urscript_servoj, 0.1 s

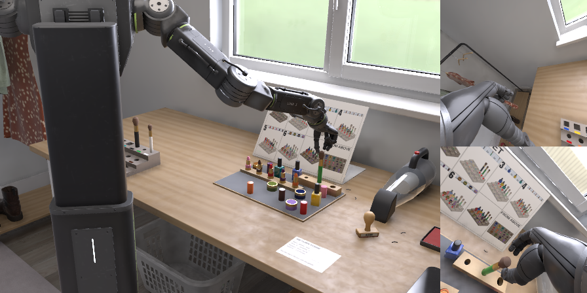R joints -41 38 55 63 62 -37 -8, 112 -760 921, 0 1 -100, 53 -85 0, 32, tips 12 17 104, 20 61 105, 6 62 105, -8 34 56, -18 33 50. L joints 130 25 -112 102 88 -68 77, 547 32 1352, 0 0 -100, -100 0 0, 81, tips 13 10 103, 18 -89 104, 3 -90 105, -11 -90 102, -24 -88 86. Torso joints 917. Base. Camera -1330 -223 1511, 92 -12 -36, -13 -99 0
servoj([-0.7157, 0.6588, 0.9651, 1.1011, 1.0739, -0.6514, -0.1354]) # right
rq_move(155) # right
set_thumb([0.012, 0.017, 0.104]) # right
set_index([0.020, 0.061, 0.105]) # right
set_middle([0.006, 0.062, 0.105]) # right
set_ring([-0.008, 0.034, 0.056]) # right
set_little([-0.018, 0.033, 0.050]) # right
servoj([2.2754, 0.4430, -1.9596, 1.7771, 1.5420, -1.1947, 1.3354]) # left
rq_move(0) # left
set_thumb([0.013, 0.010, 0.103]) # left
set_index([0.018, -0.089, 0.104]) # left
set_middle([0.003, -0.090, 0.105]) # left
set_ring([-0.011, -0.090, 0.102]) # left
set_little([-0.024, -0.088, 0.086]) # left
set_torso([0.917])
set_base([0.000, 0.000, 0.0000])

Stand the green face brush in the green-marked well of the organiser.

servoj([-0.6149, 0.6668, 0.9028, 0.9475, 1.1307, -0.5757, -0.2711]) # right
rq_move(154) # right
set_thumb([0.013, 0.017, 0.104]) # right
set_little([-0.017, 0.033, 0.049]) # right
set_base([0.000, 0.000, -0.0003])
